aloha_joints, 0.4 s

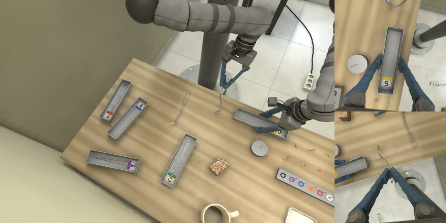R joints 91 25 -108 116 -145 107 105, 468 -114 78, 24 -25 -94, -72 -70 0, 1. L joints 78 2 -98 36 139 -92 112, 633 -3 24, -20 -29 -93, -82 57 0, 49. Camera 874 -354 772, -43 0 -90, 14 99 -7
[1.370, 0.041, -1.705, 0.624, 2.421, -1.607, 1.948, 0.39, 1.588, 0.440, -1.894, 2.016, -2.527, 1.872, 1.835, 0.01]

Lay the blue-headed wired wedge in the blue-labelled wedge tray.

[1.370, 0.041, -1.705, 0.625, 2.421, -1.607, 1.948, 0.32, 1.661, 0.587, -1.914, 2.099, -2.521, 1.885, 1.778, 0.00]
